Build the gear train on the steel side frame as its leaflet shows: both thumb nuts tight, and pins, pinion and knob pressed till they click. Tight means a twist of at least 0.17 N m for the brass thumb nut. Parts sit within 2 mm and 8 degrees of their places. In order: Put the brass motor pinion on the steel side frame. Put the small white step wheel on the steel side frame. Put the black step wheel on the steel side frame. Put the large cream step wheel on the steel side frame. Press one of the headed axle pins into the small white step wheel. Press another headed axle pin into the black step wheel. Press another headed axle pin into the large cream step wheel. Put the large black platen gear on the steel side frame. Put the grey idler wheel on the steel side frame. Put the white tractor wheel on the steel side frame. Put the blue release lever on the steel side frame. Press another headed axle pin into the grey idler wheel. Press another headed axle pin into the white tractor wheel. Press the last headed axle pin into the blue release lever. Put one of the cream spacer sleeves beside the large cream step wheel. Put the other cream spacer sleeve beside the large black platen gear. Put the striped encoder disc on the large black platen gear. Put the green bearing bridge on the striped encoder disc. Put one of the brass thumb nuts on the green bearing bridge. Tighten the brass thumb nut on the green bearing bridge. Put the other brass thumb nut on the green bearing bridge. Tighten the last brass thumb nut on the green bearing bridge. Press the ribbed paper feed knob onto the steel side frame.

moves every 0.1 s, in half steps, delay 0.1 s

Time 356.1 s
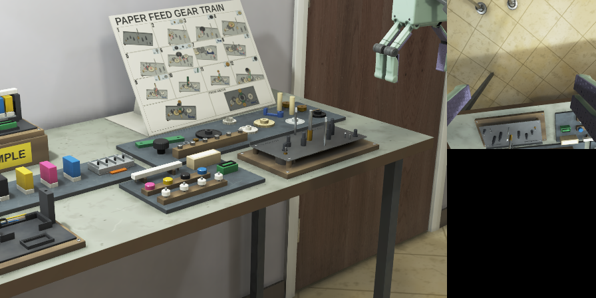C520 R583577564500600500415500448120e647546620

hold
B504501501
B513505505
B525510510
B537515514
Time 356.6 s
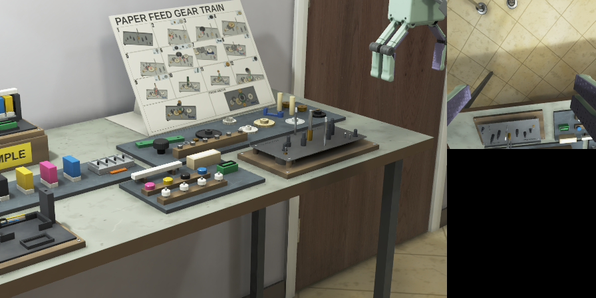C520 R581577564499600500415500448120e645546622

B547519518
B554521520
B556522521
B557523522
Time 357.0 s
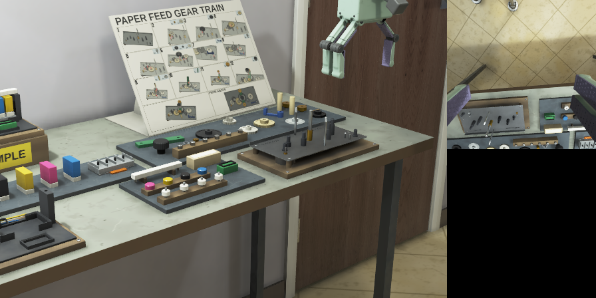C520 R558577572500600500418500443120e622546631

B556523522
B550520520
B543517517
B533513513
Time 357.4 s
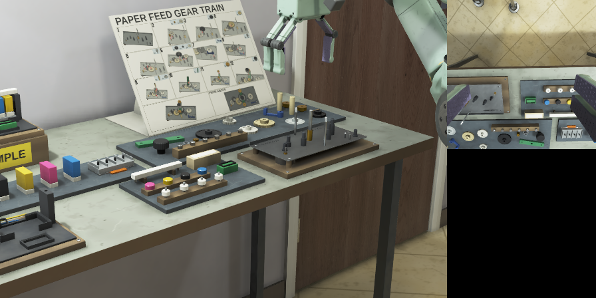C520 R533577578500600500422500438120e593546642

B521508508
B510504504
hold
hold
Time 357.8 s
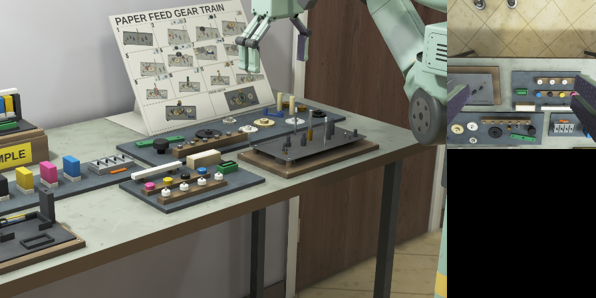C520 R525577580500600500423500436120e580546646

hold
hold
hold
hold
R507508519500508500500e502520515
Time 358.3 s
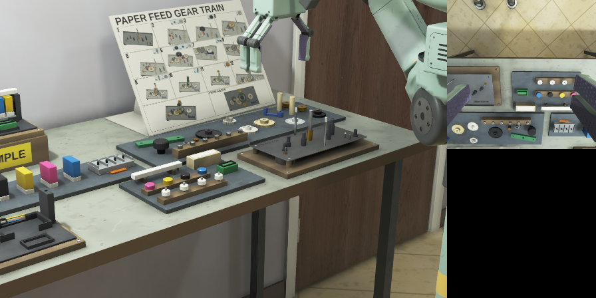C520 R525577580500600500423500436120e580546646

R515518540500516500500e509542532
R524530564500526500500e539546542
R531538581500534500500
R537542589501536498500e596528534
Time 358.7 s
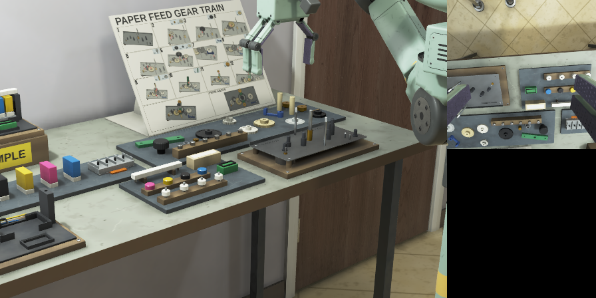C520 R528581588499600500416500445120e584553652

R536544593501538498500e603524526
R534542592500538500500e596532521
R535542590500536500500
R535542590501536498500
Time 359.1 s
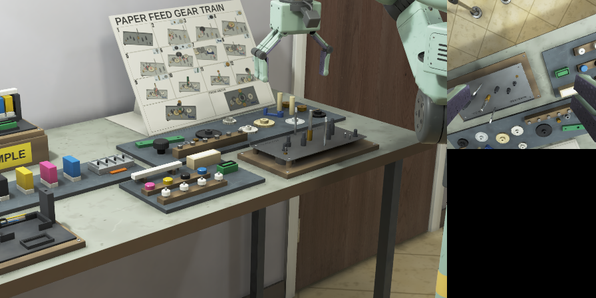C520 R536590608500600500404499471120e605560658

R535542590501538498500e583532503
R532540585502536501500e582518492
R529536576502530501500e570514490
R522526557503522499500e547510491
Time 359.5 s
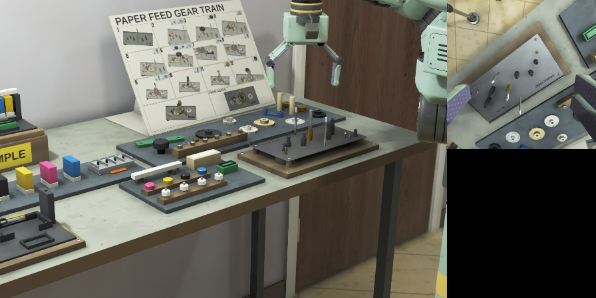C520 R543600627500600499400500498120e623567659

R512516535503514499500e531494489
R505506516502508501500e518488489
R503500505
R500500500500500500500
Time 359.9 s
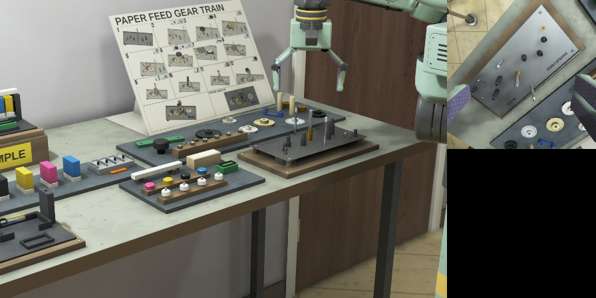C520 R546604636500600500401500510120e631568657

hold
hold
hold
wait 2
R482506503500506500460
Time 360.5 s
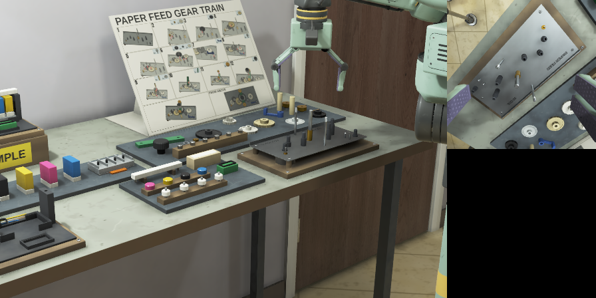C520 R547604636500600500401500510120e631568657

R462514507500514500460
R438522510500522500460
R421530513500528500460
R412532515500530500460
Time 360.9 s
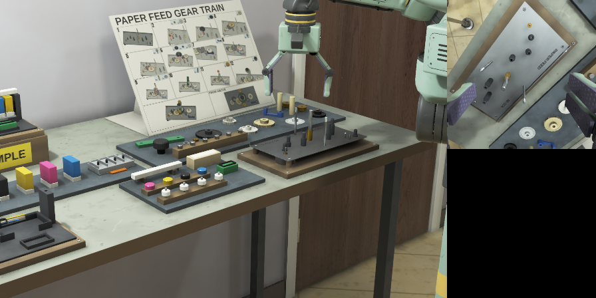C520 R539606637500600500402500520106e624566658

R407534517502532501460
R405534517501534503460
R407534515501532503460
R407534515501532503460
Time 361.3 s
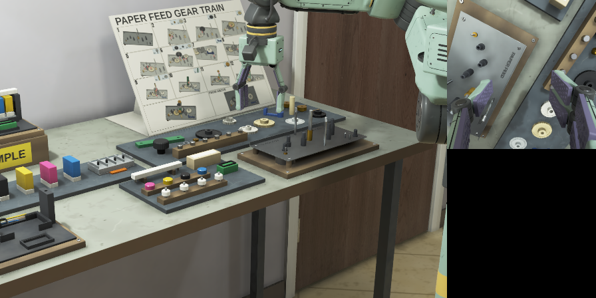C520 R519614641501600500410501543070e606564660

R405534515501534503461
R409532516501532503500
R414532515502530501500
R427530513502526501500
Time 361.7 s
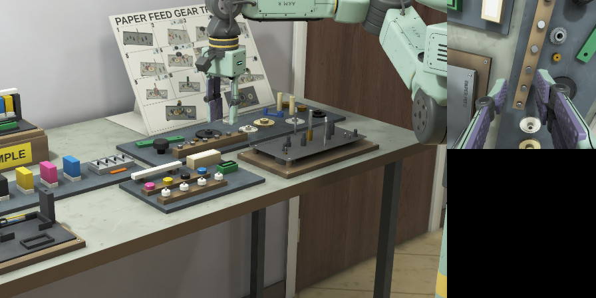C520 R499621644501600500422501563033e588565659

R445524508501520503500
R465520506501512503500
R482518503501506503500
R493512502
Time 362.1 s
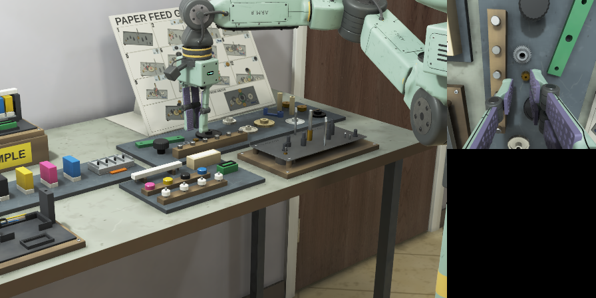C520 R487626646501600500433501574022e576568657

hold
hold
hold
hold
R500510500
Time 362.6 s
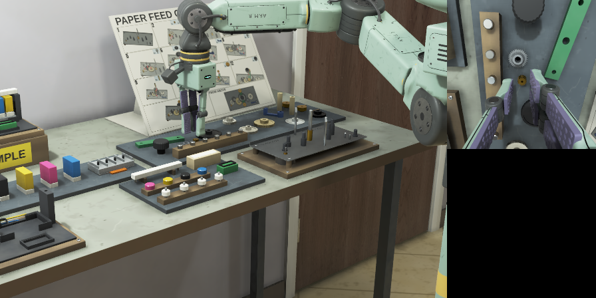C520 R486628646500600500434500575022e576569657

R502520501500502500500
R502524501
R500520500
R500512500
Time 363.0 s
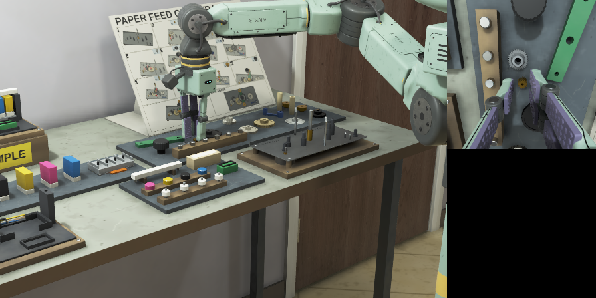C520 R486631646500600500434500575022e576570658

R500504500
hold
R500500500498500499478
hold
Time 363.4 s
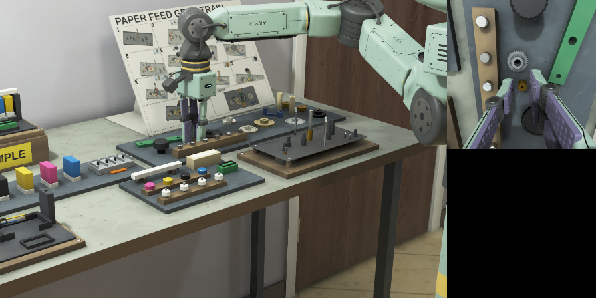C520 R486633646500600500434500575021e576571658

hold
hold
hold
hold
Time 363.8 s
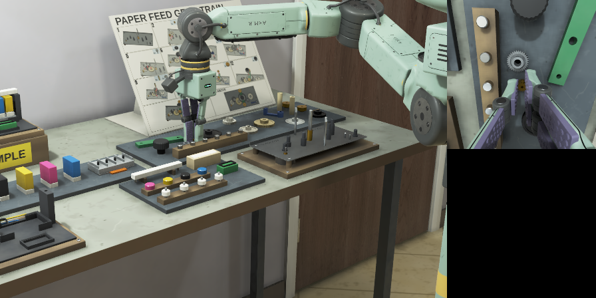C520 R486633646500600500434500575008e576571658

R500496500
R503478499500498500500
R508458496500494500500
R526450485502482501500
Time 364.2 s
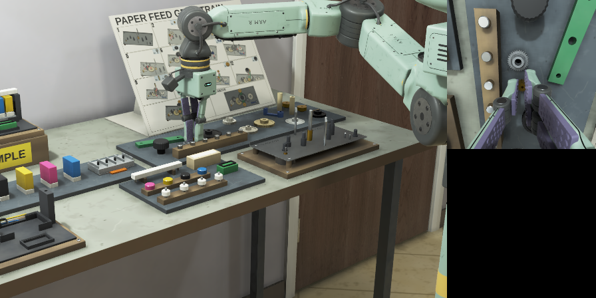C520 R486631646500600500434501575007e576571658

R546454474500470500500
R554472468500464500500
R554488468498462499500
R557498465499460497500
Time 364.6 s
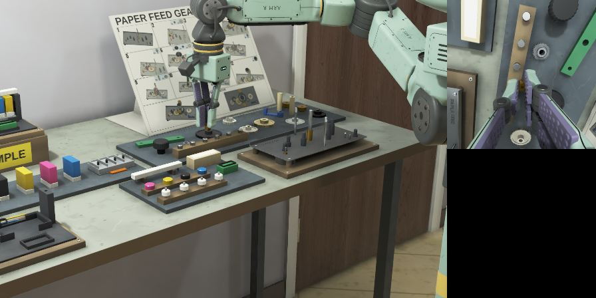C520 R493622643499600500423499564007e583566658

R557498465499462497500
R554498467498462499500
R556498467498460499500
R556498467501462498500
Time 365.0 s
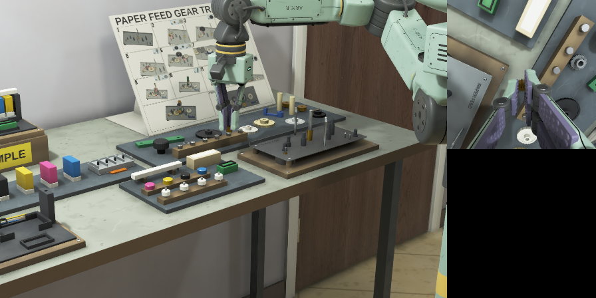C520 R506621634499600500407499536007e593567660

R556498467501462498500
R557498465498462499500
R556498467498462499500
R554498467499462497500
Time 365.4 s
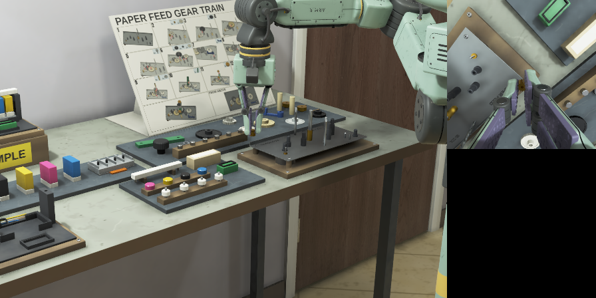C520 R519621627499600500400499508007e602568662

R554500467499462497500
R549500471500466500500
R541500477500472500500
R528506484499482497500
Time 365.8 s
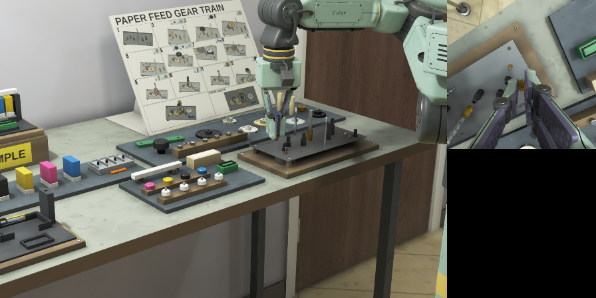C520 R530621620499600501402499480007e609571663

R516512490499490497500
R506510495
hold
hold
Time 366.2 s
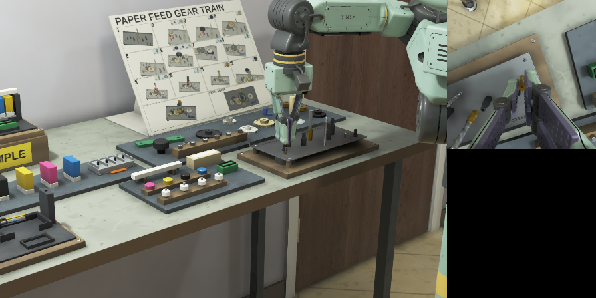C520 R534622618500600500404500471007e611573663

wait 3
R499504502
R499506502
R500508500
R500508500
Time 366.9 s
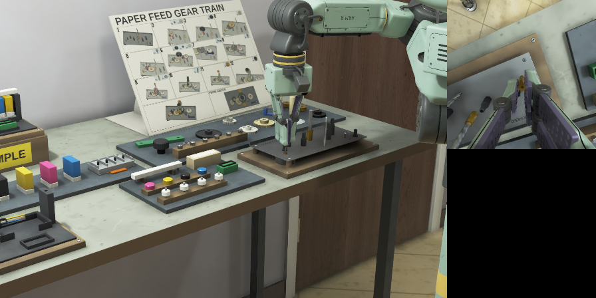C520 R534623618500600500404500471007e611574663

R500510500
R500510500
hold
hold
